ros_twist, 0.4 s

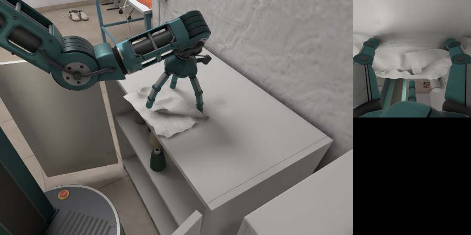R 413 311 823, -13 -14 -98, 31 -95 10, 148, tips 0 -85 153, 73 42 152, -73 42 153. Camera 570 -262 1287, -19 72 -67, 97 26 1

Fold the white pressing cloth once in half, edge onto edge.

twist: {linear: {x: -0.125, y: -0.120, z: -0.005}, angular: {x: 0.06, y: -0.07, z: -0.08}}
gripper: {position: 0.148}
thumb: {thumb_x: 0.000, thumb_y: 0.000, thumb_z: 0.000}
index: {index_x: 0.000, index_y: 0.000, index_z: 0.000}
middle: {middle_x: 0.000, middle_y: 0.000, middle_z: 0.000}
